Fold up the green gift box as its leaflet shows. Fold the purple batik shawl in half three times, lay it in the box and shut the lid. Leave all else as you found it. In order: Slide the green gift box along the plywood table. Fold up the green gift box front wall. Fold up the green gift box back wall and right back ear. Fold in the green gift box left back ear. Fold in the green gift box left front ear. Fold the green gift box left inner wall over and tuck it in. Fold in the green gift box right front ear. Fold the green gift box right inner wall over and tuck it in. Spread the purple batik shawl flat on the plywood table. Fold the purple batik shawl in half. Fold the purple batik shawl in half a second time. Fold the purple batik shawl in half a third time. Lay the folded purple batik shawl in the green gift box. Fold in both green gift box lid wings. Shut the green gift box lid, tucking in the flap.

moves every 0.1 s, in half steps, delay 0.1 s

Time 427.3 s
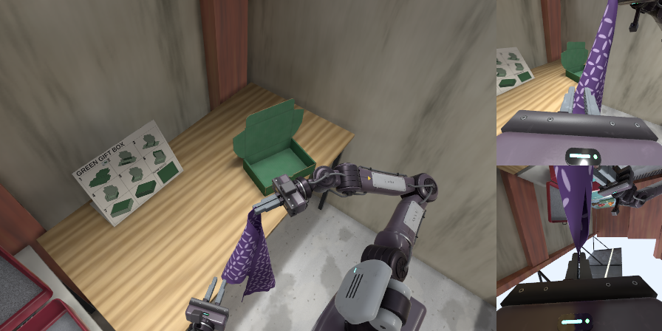C551 R506696365410509458542500409002e641718397 L482745336527516595596500472017e482756199

L523454505
L515470504502498500500
L510478503502496500500e500532526
L510480503e510576557
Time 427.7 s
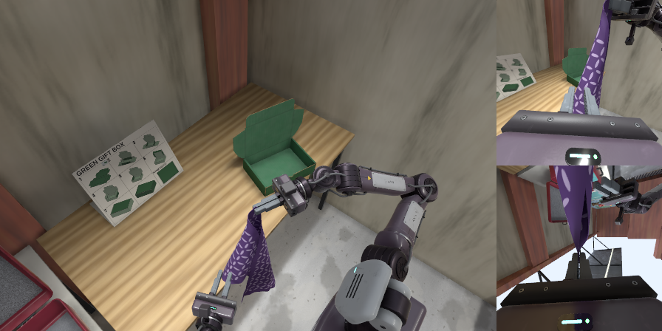C551 R506696365410509458542500409002e641718397 L486736337524514596597500476017e479756201

L509478505502498500500e520608598
L511478505500498500500e527616640
L513474508500496500500e528598670
L516468512500496500500e519564677
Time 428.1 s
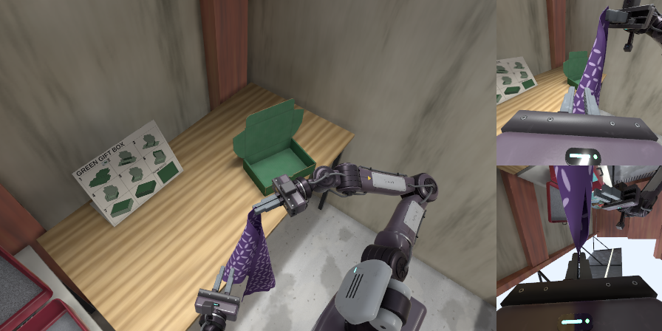C551 R506696364410509458542500409002e641717397 L488731338522513597598500478017e483777222

L516466514500496500500e501520635
L514464516500496500500e478492578
L509478509e478488533
hold
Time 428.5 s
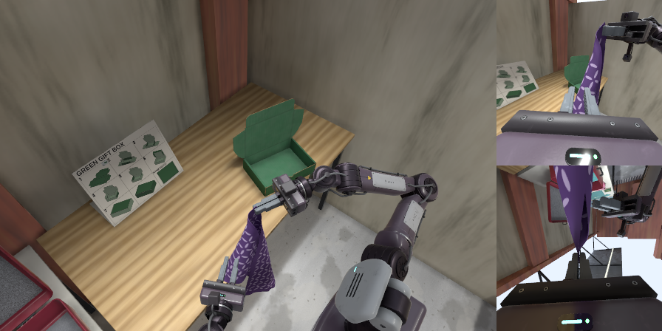C551 R506696365410509458542500409002e641718397 L491723342519512598598500481017e483784251

hold
hold
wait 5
R500502498 L496496503502500502500e493494495
R498502500 L489490508502498502500e484488490
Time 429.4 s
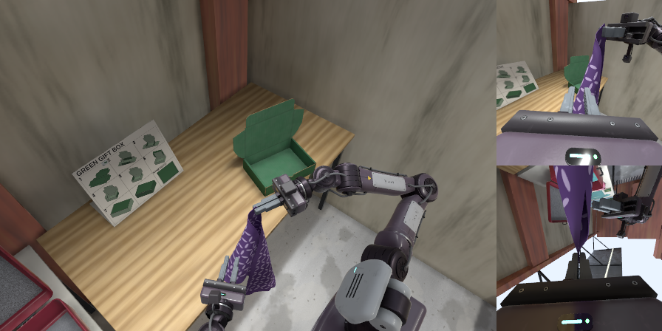C551 R506696365410509458542500409002e641718397 L491723342519512598598500481017e482783252

R494500503 L488488512502498500500e479484493
R493500505 L488486514502498500500e479484495
R491502507 L486484516502498500500e476480489
R489502510 L486482516502498500500e471476484
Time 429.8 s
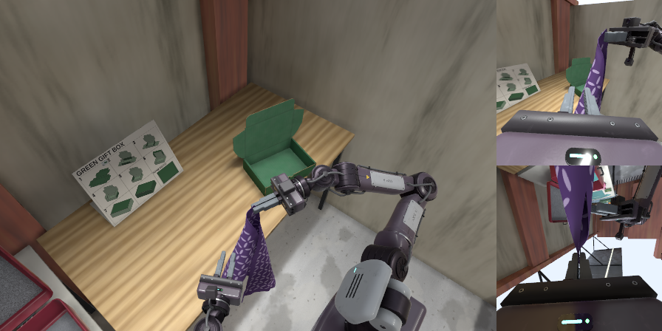C551 R505696366410509458542500409002e640716398 L488719346517511598598500483017e477779250

R486500512 L488482516502498500500e469474482
R484500512 L490482517502496500500e470472486
R484502512 L491480519502496500500e476478501
R484502514e483496510 L493478519502498500500
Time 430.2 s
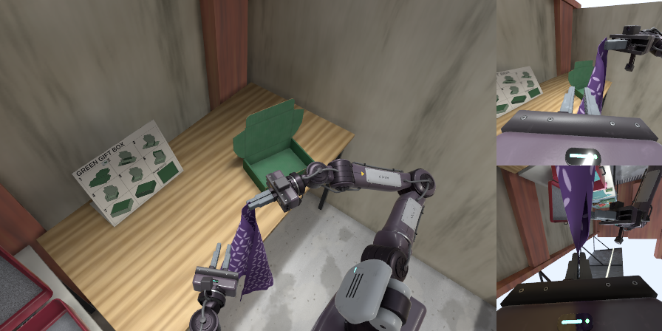C551 R501696369410509458542500409002e638714399 L485716349515510598599500485017e471774247

R482500517 L497478519502498500500
R482502515 L499478520502496500500
R484500512 L503478522502496500500
R486500512 L505478523502496500500
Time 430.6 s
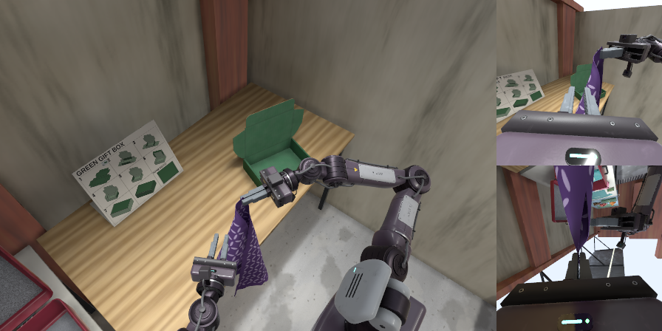C551 R497696372410509458543500410002e634712401 L484711354513509599599500487017e467770252

R486500512 L508478525
R487500510 L512480527502498500500
R489502508 L514482526
R493500505 L513482524500496500500
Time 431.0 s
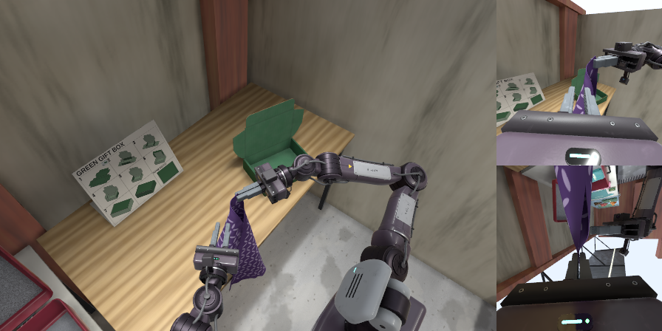C551 R493696375410509458543500409002e631711402 L485706361511507599599500489017e465765259

R496500503 L513484520
R498500500 L513486518502498500500
L507492509
hold
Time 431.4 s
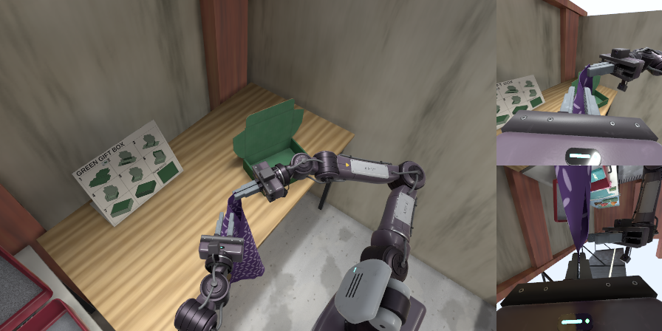C551 R492696377410509458542500409002e630710403 L488702366509507599600500491017e464761266

hold
hold
L502500498
hold
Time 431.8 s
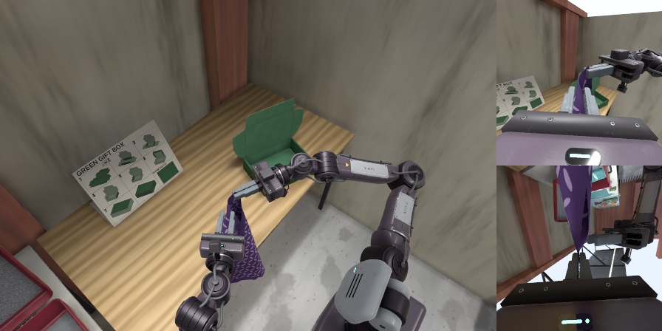C551 R492696377410509458542500409002e630710403 L488702366509507599600500491017e464761266

hold
hold
hold
hold
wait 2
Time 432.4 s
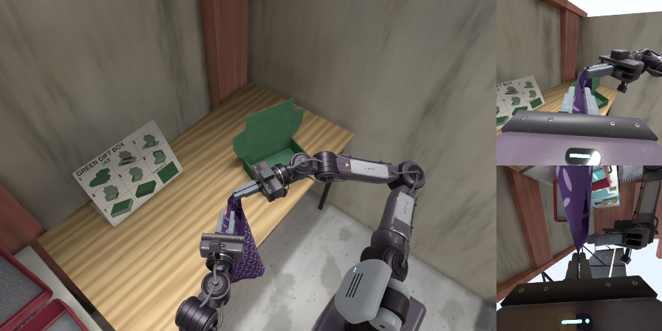C551 R492696377410509458542500409002e630710403 L488701367509507599600500491017e464761266

hold
L503502506
L504502516
L506500525
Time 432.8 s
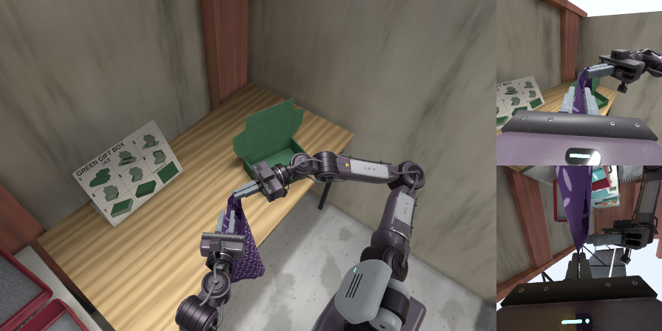C551 R492696377410509458542500409002e630710403 L488702368509507599600500491017e464761267

L506500529
L506502525
L504502518
L503500508
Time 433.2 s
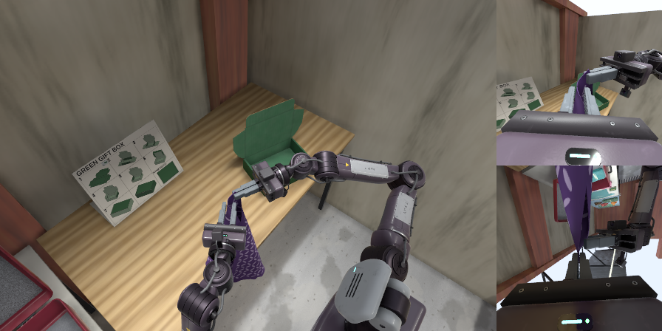C551 R492696377410509458542500409002e630710403 L489702375509507599600500491017e465761271

hold
hold
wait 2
L502502498500500502492
hold
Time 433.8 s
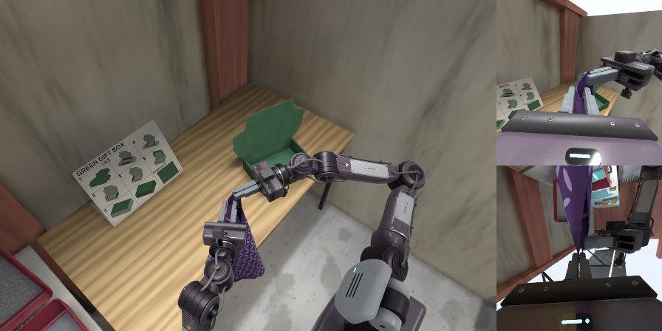C551 R492696377410509458542500409002e630710403 L489702375509507599600500491017e465761272

L502502498500500500500
hold
L499500496500500500497
hold
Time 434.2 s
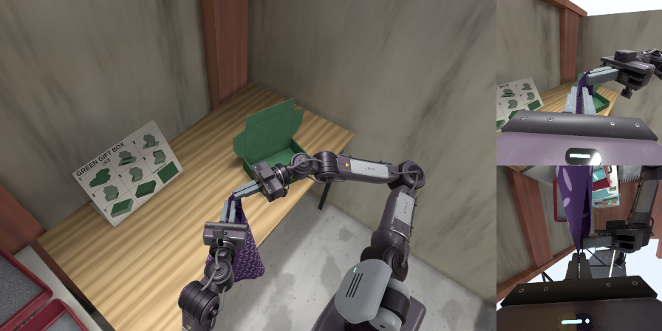C551 R492696377410509458542500409002e630710403 L489702375509507599600500491004e465761272

L500500498500500500505
hold
hold
hold
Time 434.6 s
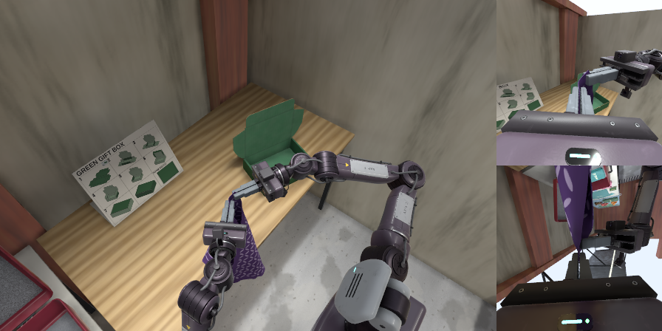C551 R492696377410509458542501409002e629710403 L489702375509507599600500491003e465760272

hold
hold
hold
hold
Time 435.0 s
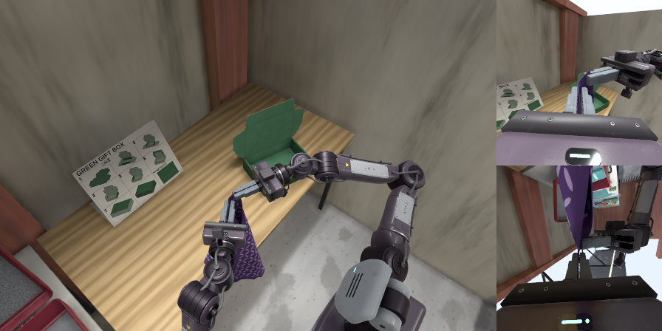C551 R492696377410509458542500409002e630710403 L489701375509507599600500491007e465760272

hold
L501508496
L501516496
L501520496
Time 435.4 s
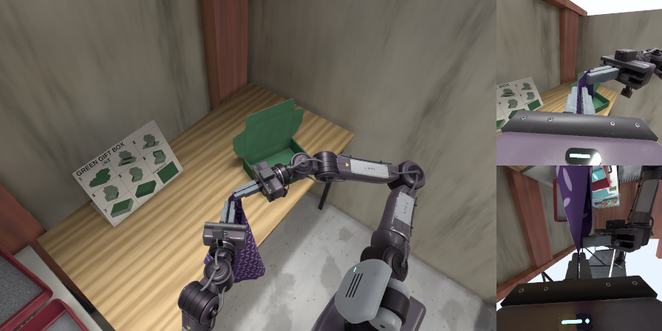C551 R492696377410509458542500409002e630710403 L489702375509507599600500491007e465761271

L502524498
L502528498
L501530496
L501530496
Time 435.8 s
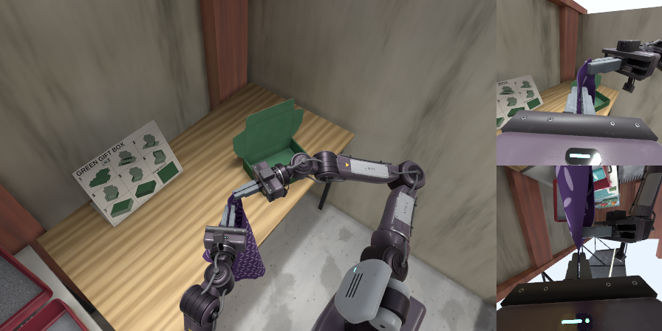C551 R492696377410509458542500409002e630710403 L489708375509507599600500491007e467765269

L501530496498500500500
L501532496
L502532498
L502534498
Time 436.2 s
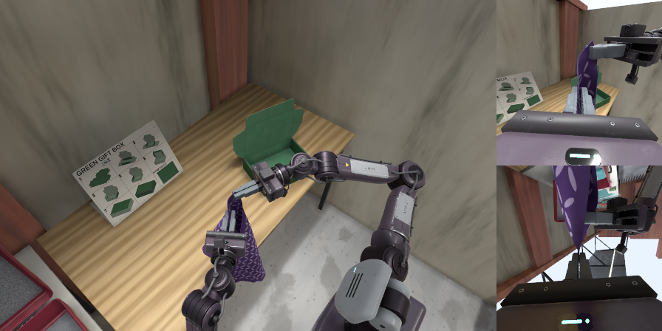C551 R492696377410509458542500409002e630710403 L489715375509508599600500491007e469770265

L501532496
L501532496
L501532496
L501532496
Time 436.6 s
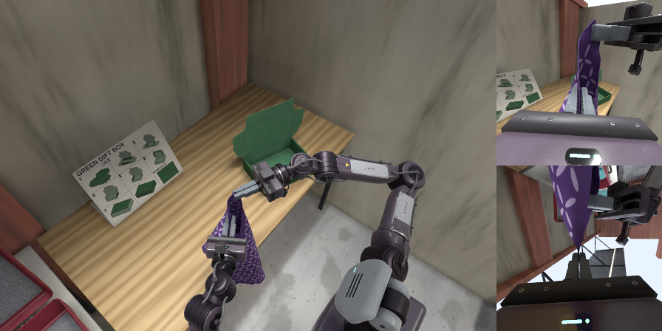C551 R492696377410509458542500409002e630710403 L489722374509508599600500491007e474776259

L502530498498500500500
L502528498
L502526498
L503524495
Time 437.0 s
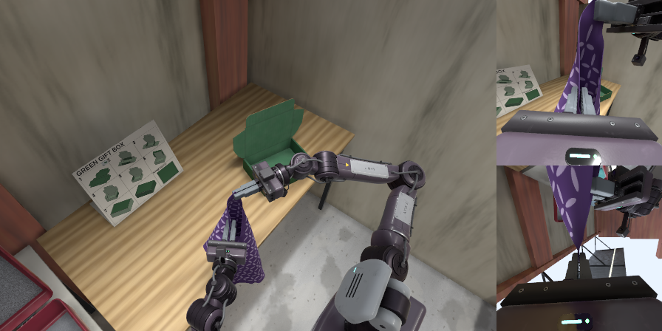C551 R492696377410509458542500409002e630710403 L490728374509509599600500491007e476778256

L501522496
L502514498
L500506498
hold
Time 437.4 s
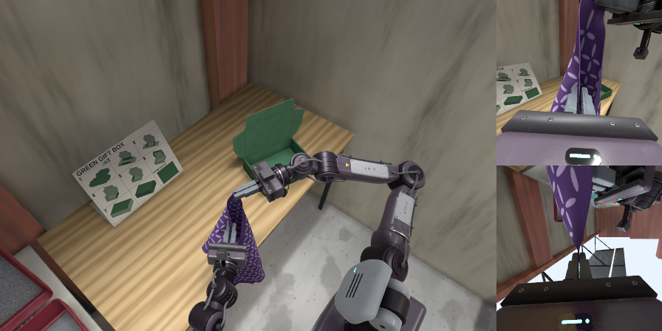C551 R492696377410509458542500409002e630710403 L490732374509509599600500491007e479780253

hold
L502502498
hold
hold
hold
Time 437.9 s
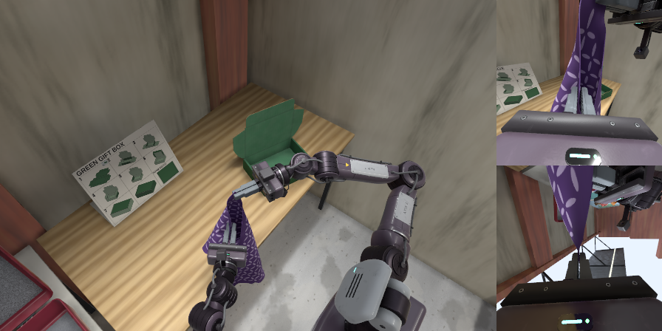C551 R492696377410509458542500409002e630710403 L490732374509509599600500491007e479781253

hold
hold
hold
hold
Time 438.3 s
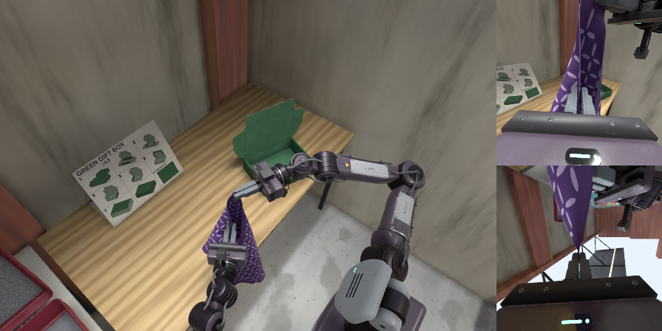C551 R492696377410509458542500409002e630710403 L490732374509509599600500491007e479781253

hold
hold
L501508496
L501516496
L501522496
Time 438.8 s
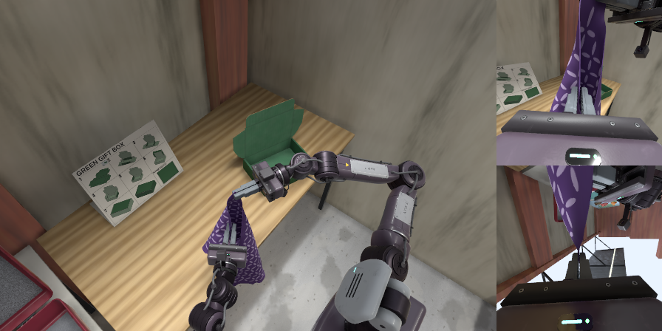C551 R492696377410509458542500409002e630710403 L490733374509509599600500491007e479781252

L501524494
L501526494
L501526496e520512487
L501528496498498500500
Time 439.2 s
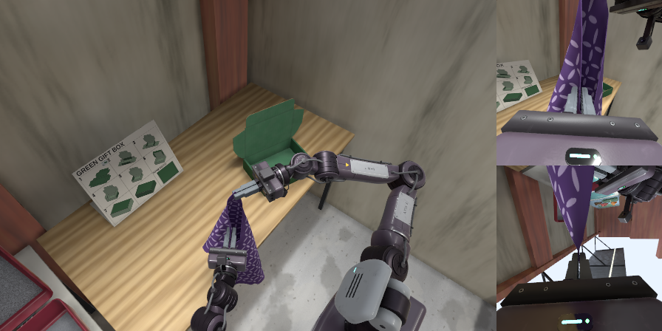C551 R492696377410509458542500409002e630710403 L490738373509509599600501491007e482783249

L501530494
L501532494
L501530494
L501530496
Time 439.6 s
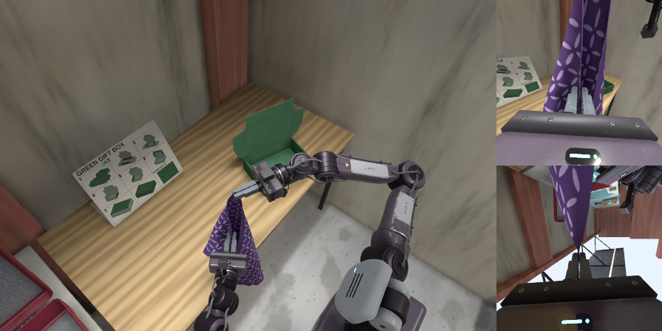C551 R492696377410509458542500409002e630710403 L490744372508510599600500492007e486785245

L501530496
L501530494
L499528494
L499526496498500498500
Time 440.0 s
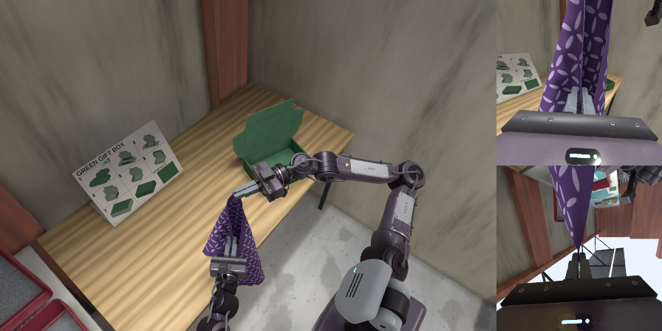C551 R492696377410509458542500409002e630710403 L490751372508510599600500492007e490787241

L501524496
L501524496
L501520496
hold
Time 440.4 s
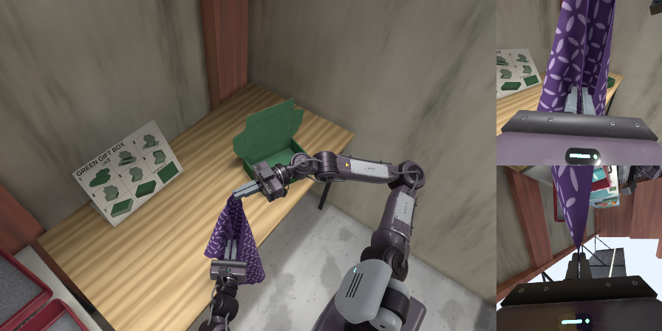C551 R492696377410509458542500409002e630710403 L490756371508511599600500492007e492788238

hold
hold
hold
hold
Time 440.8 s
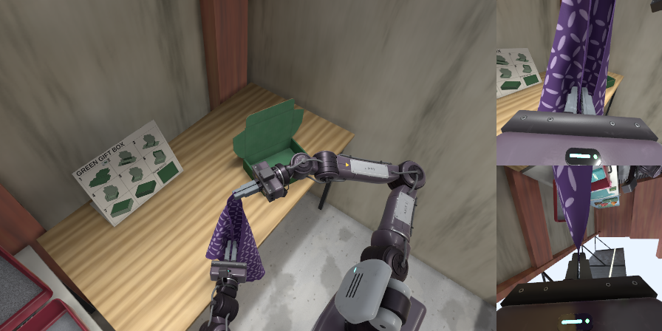C551 R492696377410509458542500409002e630710403 L490757371508511599600500492007e492788237

hold
hold
hold
hold
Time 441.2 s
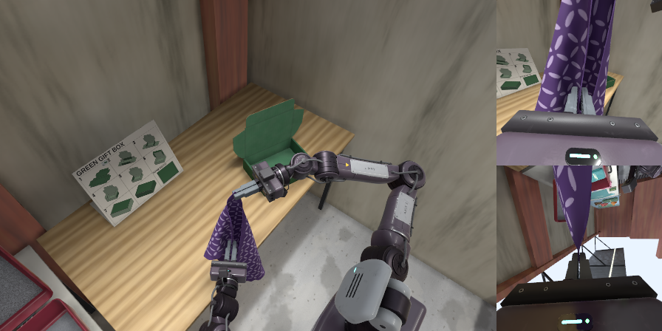C551 R492696377410509458542500409002e630710403 L490757371508511599600500492007e492788237

hold
hold
hold
hold
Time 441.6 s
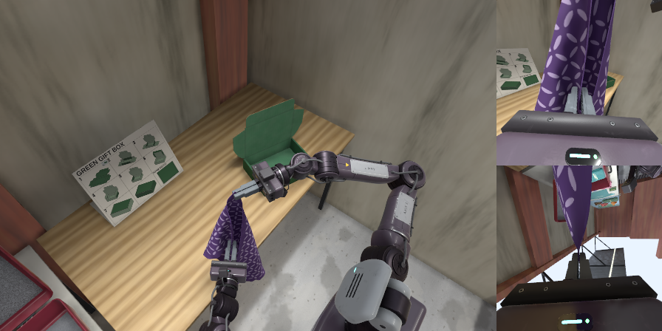C551 R492696377410509458542500409002e630710403 L490757371508511599600500492007e492788237

hold
hold
hold
hold
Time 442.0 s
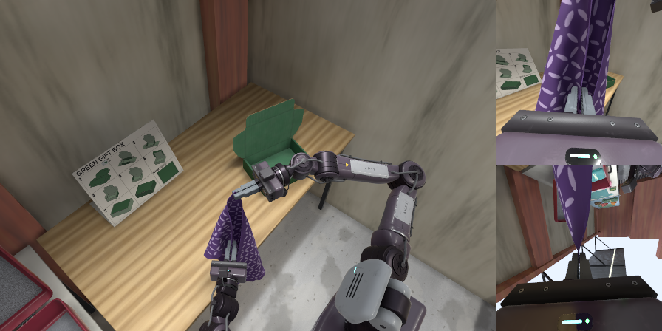C551 R492696377410509458542500409002e630710403 L490757371508511599600500492007e492788237

hold
hold
hold
hold
hold
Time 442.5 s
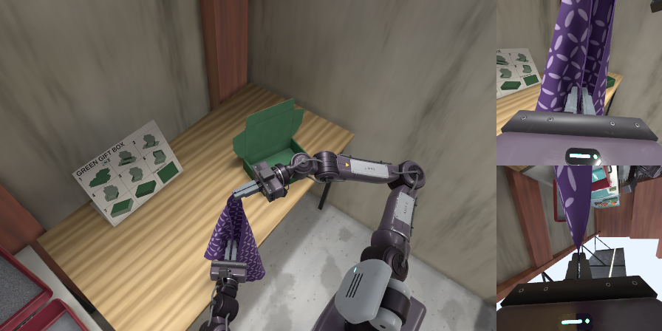C551 R492696377410509458542500409002e630710403 L490757371508511599600500492007e492788237

hold
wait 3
L501506496
L501512494
L499518492
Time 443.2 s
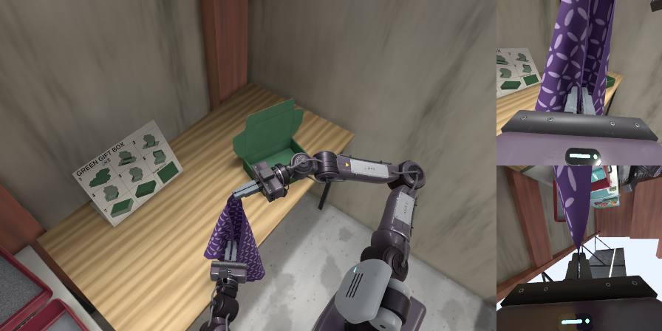C551 R492696377410509458542500409002e630710403 L490757371508511599600500492007e493788237

L499522492500502502500
L501520494
L499514494
L499510496
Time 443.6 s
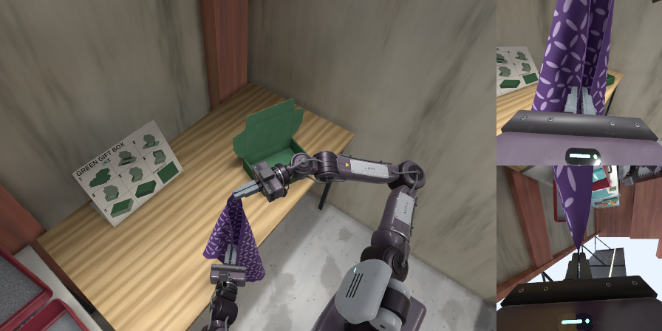C551 R492696377410509458542500409002e630710403 L490761370509511599600500491007e494788234

L502504498
hold
hold
hold
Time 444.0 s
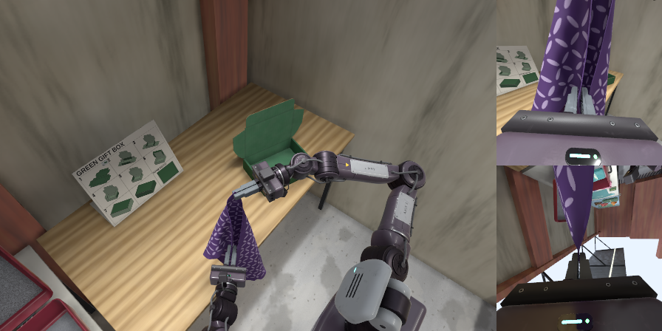C551 R492696377410509458542500409002e630710403 L490762370509511599600500491007e494788234

hold
hold
L500500498502500500495
hold
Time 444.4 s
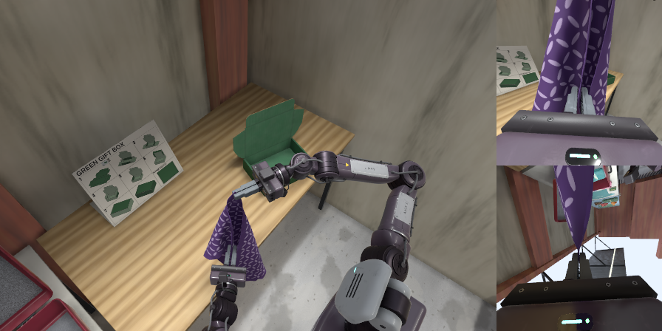C551 R492696377410509458542500409002e629710403 L489762370509510599600500491007e494788234

L502502498
hold
hold
hold
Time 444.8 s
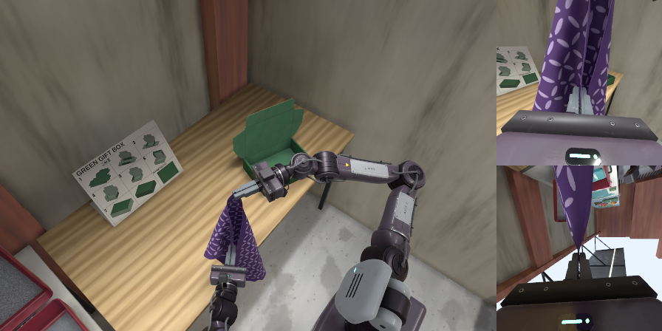C551 R492696377410509458542500409002e629710403 L490762370509510599600500491002e495788233

hold
hold
hold
hold
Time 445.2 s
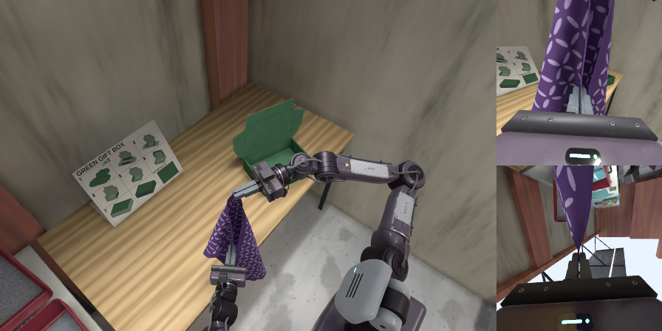C551 R492696377410509458542500409002e629710403 L490762370509510599600500491002e495788233

hold
hold
hold
hold
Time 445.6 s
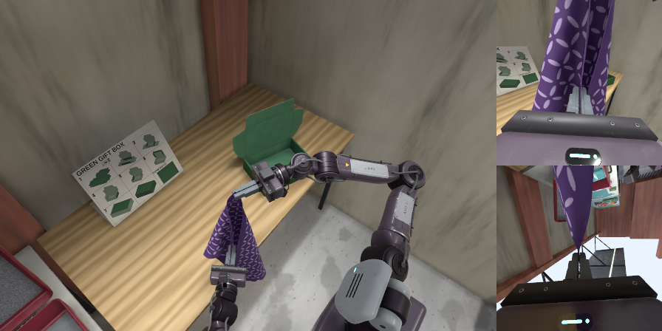C551 R492696377410509458542500409002e630710403 L490762370509510599600500491002e495788233

hold
hold
hold
R504502497 L499500492
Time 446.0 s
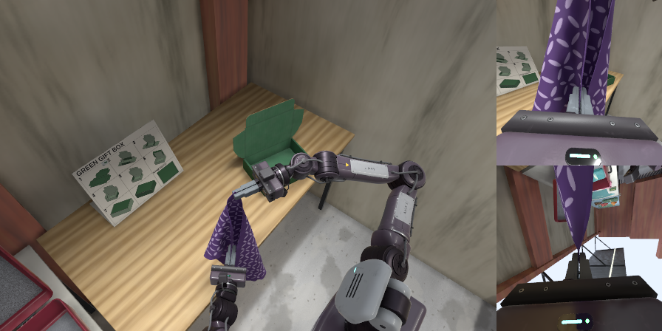C551 R492696377410509458542500409002e630710403 L490762370509510599600500491002e495788233

R506502499500500498500 L496500486498500500500
R508504499 L493498481498502500500
R508504499 L491498479498502500500
R510506499502502498500 L488496473498502500500
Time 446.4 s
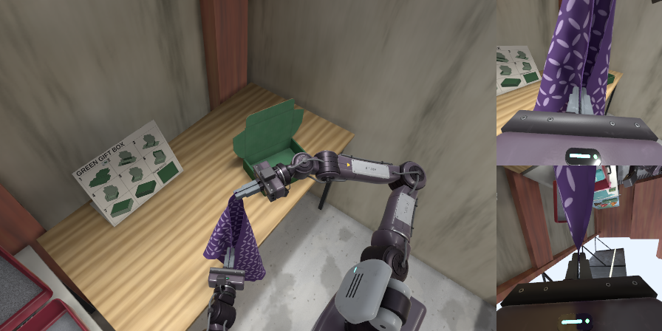C551 R493696377410509458542500409002e631711403 L488761366510511599600500490002e493786230

R512508498501502496500 L488494469496504501500
R514508498503500495500 L485492466496504501500
R514510498503500495500 L483490466496504501500
R514510500501500494500 L483490464494502501500
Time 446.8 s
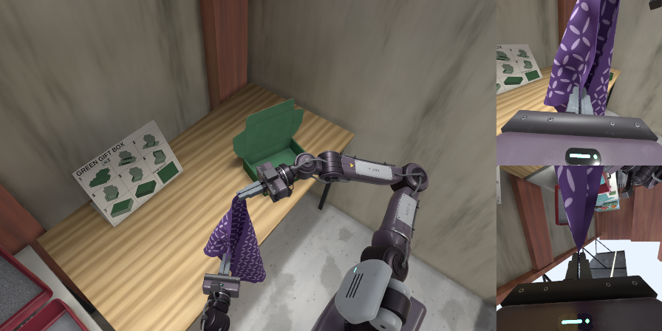C551 R496698377410513459542500409002e633712402 L484759359512514598599500488002e489783225

R516510500503500494500 L483486462494504501500
R516512500503500494500 L482482460494504501500
R516514500503500494500 L482480460494504501500
R518516501503502494500 L482478460494504501500
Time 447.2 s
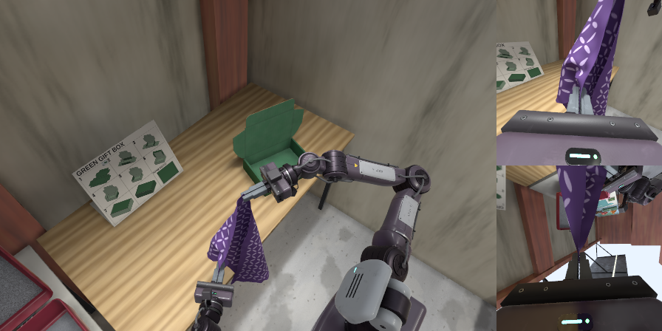C551 R499700378411518459541500409002e635713401 L480755351515519597599500485002e485777219

R518516501505502493500 L481476462492504501500
R518516501505500491500 L483474466490504501500
R516516502505500491500 L483472468492502501500
R516518502505502491500 L486470470492502501500
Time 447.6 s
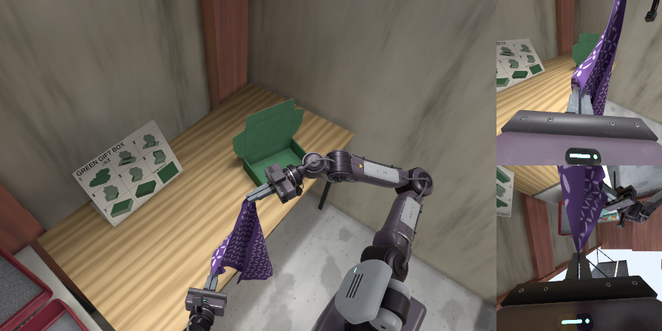C551 R503704379412525461541500409002e637714400 L476750343516525595599500483002e480770215

R518520500505502489500 L486466472490502503500
R516520500505500489500 L486464472490502503500
R514520502505500489500 L486462474490504501500
R515520504505502491500 L489460477488504502500
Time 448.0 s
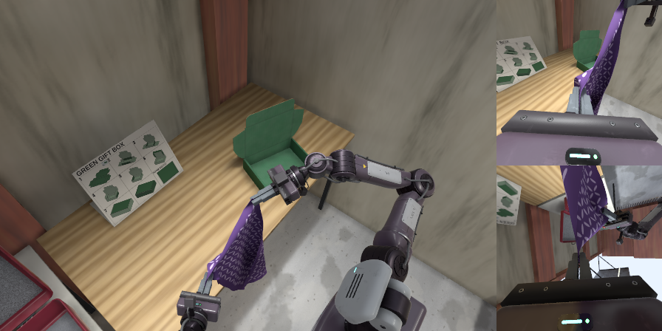C551 R505708379413532462540500408002e638715399 L473742338517532593598500482002e475764213

R516520502505502491500 L489456479488502504500
R516520502505502489500 L491456479490502501500
R514518502505502489500 L493458481490502501500
R510518503505502491500 L492458483490502501500
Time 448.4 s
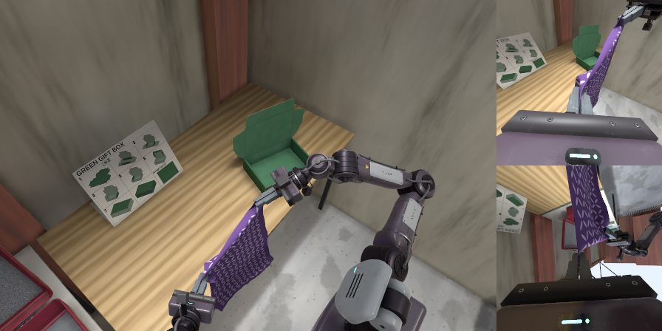C551 R508712380415540464539500408002e638715399 L471733334519540590598500480002e467753215

R511518505503502492500 L494460487492500501500e477450505
R511516505503502492500 L494462489492500503500e481446497
R513516504505502491500 L494464489494502503500e485446496
R511514505505502493500 L495470491494500501500e490460497
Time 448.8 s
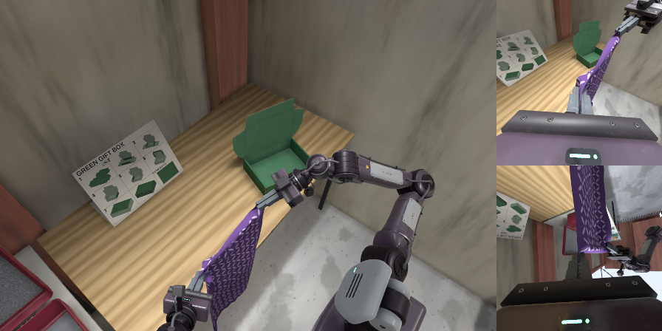C551 R510715380418545466538500408002e638715399 L470724331518547586598500479002e461742216

R509512507503502494500 L493474491496500501500e492470501
R509510507503504494500 L493478493498500500500e494474501
R509508507 L495484493498500500500e496480501
L495490491e500492498
